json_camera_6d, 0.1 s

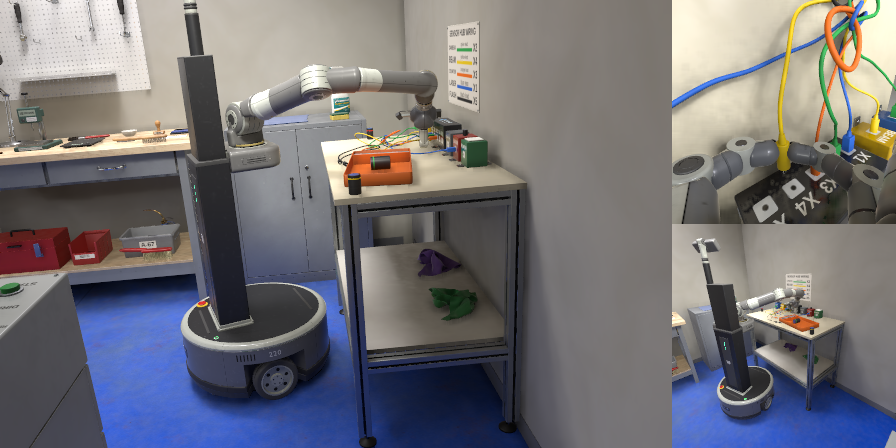R 335 -325 2197, 8 60 79, 1 -80 61, 7, tips 0 -17 157, 30 124 158, 0 13 159, -30 126 155. Base. Camera 1274, -8 -95 -30
{"arm": {"position": [0.335, -0.325, 2.197], "rotation": [-0.996, 0.040, 0.076, 0.014, -0.796, 0.606], "gripper": 0.007, "thumb": [0.000, -0.017, 0.157], "index": [0.030, 0.124, 0.158], "middle": [0.000, 0.013, 0.159], "ring": [-0.030, 0.126, 0.155]}, "base": [0.000, 0.000, 0.000]}

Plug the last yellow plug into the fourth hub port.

{"arm": {"position": [0.354, -0.327, 2.209], "rotation": [-0.995, 0.043, 0.084, 0.017, -0.795, 0.607], "gripper": 0.000, "thumb": [0.000, -0.001, 0.147], "index": [0.030, 0.127, 0.154], "middle": [0.000, -0.013, 0.141], "ring": [-0.030, 0.126, 0.155]}, "base": [0.000, 0.000, 0.000]}
